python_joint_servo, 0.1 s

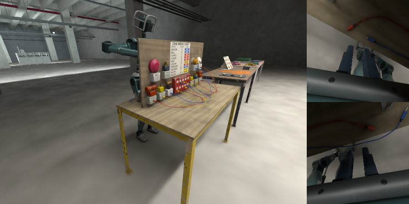R joints 92 85 -108 134 -104 78 -124, 309 -330 187, 4 -3 -100, -10 -100 2, 20. L joints 94 73 -111 133 -104 80 -103, 322 290 184, 2 7 -100, 26 -96 -6, 20. Torso joints 488. Base. Camera 1183 -1187 420, -61 70 -37, 76 65 -2
right.servo_j([1.603, 1.480, -1.879, 2.330, -1.808, 1.368, -2.167])
right.gripper.move(0.020)
left.servo_j([1.641, 1.273, -1.933, 2.321, -1.817, 1.394, -1.801])
left.gripper.move(0.020)
torso.move(0.488)
base.move(0.000, 0.000, 0.000)

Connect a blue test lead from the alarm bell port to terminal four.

right.servo_j([1.552, 1.552, -1.909, 2.326, -1.935, 1.287, -2.129])
left.servo_j([1.588, 1.196, -1.946, 2.314, -1.918, 1.398, -1.549])
